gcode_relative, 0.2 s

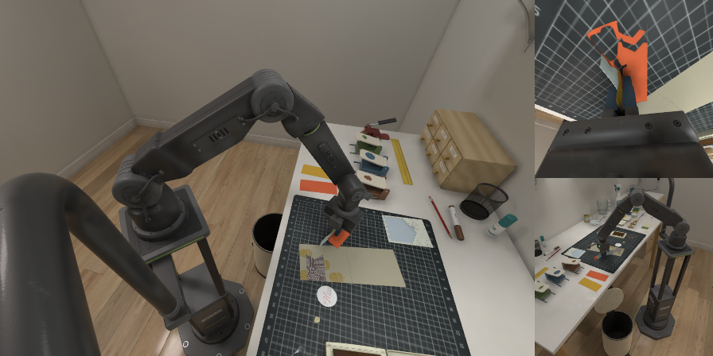R 450 -200 781, 1 -1 -100, 27 -96 1, 3. Camera 61 -429 1390, 36 62 -70, 86 -50 0

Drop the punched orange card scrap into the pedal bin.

G91 G1 X-2.1 Y9.0 Z20.0 A0.3 B0.4 C0.0 S0.0
